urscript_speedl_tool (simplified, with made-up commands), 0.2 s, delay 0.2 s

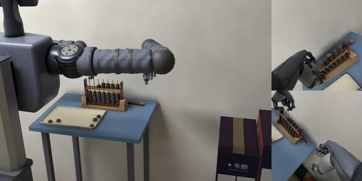R 38 630 1613, 0 100 0, 1 0 100, 33, tips 15 23 125, 21 71 125, 4 71 126, -12 72 122, -28 73 109. L -239 677 1775, 0 100 0, -32 0 -95, 15, tips 18 -26 106, 18 -68 107, 7 -44 65, -10 -42 57, -22 -41 52. Camera 1707, -1 39 92, 100 2 0

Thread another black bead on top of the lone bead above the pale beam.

right: speedl(in_tool([0.000, 0.000, 0.000, 0.00, 0.00, 0.00]), a=5)
right: rq_move(167)
right: set_thumb([0.000, 0.000, 0.000])
right: set_index([0.000, 0.000, 0.000])
right: set_middle([0.000, 0.000, 0.000])
right: set_ring([0.000, 0.000, 0.000])
right: set_little([0.000, 0.000, 0.000])
left: speedl(in_tool([-0.095, 0.119, 0.095, 0.00, -0.02, -0.71]), a=5)
left: rq_move(215)
left: set_thumb([0.000, 0.000, 0.000])
left: set_index([0.000, 0.000, 0.000])
left: set_middle([0.000, 0.001, 0.012])
left: set_ring([0.000, 0.000, 0.000])
left: set_little([0.002, 0.005, 0.009])
